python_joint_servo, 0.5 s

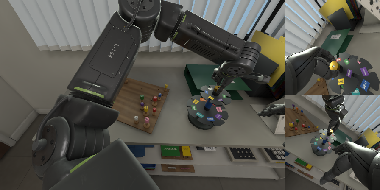R joints -51 144 54 105 120 -35 13, 508 -54 247, -13 12 -98, 71 70 0, 81, tips 13 -10 103, 18 89 104, 3 90 105, -11 90 102, -24 88 86. L joints 124 26 -127 97 80 -65 91, 595 132 223, 0 0 -100, -94 -34 -1, 23, tips 13 -21 104, 20 -56 105, 6 -57 105, -8 -34 51, -18 -33 46. Torso joints 641. Base. Head 49 45. Camera 107 61 554, 46 54 -70, 76 -65 0
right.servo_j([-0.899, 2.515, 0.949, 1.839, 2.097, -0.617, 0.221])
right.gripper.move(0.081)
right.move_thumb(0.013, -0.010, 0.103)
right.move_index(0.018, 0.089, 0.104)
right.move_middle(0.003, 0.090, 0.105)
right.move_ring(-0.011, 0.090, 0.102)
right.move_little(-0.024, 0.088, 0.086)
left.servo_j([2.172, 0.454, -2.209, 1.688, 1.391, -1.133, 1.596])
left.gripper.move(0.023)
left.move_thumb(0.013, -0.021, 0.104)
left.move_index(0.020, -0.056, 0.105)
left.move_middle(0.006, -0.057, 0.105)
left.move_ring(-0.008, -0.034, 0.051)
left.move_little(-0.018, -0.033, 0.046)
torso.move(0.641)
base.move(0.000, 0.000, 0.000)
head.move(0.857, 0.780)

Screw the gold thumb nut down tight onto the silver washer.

right.servo_j([-0.900, 2.515, 0.950, 1.837, 2.098, -0.618, 0.219])
left.servo_j([2.146, 0.564, -2.176, 1.725, 1.378, -0.962, 1.267])
left.gripper.move(0.008)
left.move_thumb(0.015, -0.044, 0.096)
left.move_index(0.018, -0.045, 0.102)
left.move_middle(0.005, -0.045, 0.101)
left.move_ring(-0.008, -0.034, 0.048)
left.move_little(-0.018, -0.033, 0.044)
head.move(0.855, 0.780)
